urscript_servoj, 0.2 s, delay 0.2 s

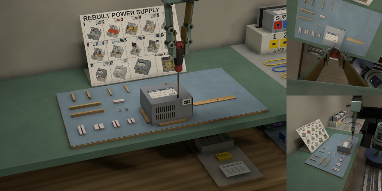R joints 6 36 78 0 65 55, 897 -97 281, 1 0 -100, -88 -47 -1, 30. Torso joints 67. Base. Camera 914 1263 816, 7 -89 -46, -100 -6 -3
servoj([0.1119, 0.6342, 1.3596, 0.0006, 1.1344, 0.9679])
rq_move(211)
set_torso([0.067])
set_base([0.000, 0.000, 0.0000])

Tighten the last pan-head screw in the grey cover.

servoj([0.1077, 0.6306, 1.3710, -0.0099, 1.1225, 1.5383])
rq_move(224)
set_base([0.000, 0.000, -0.0001])
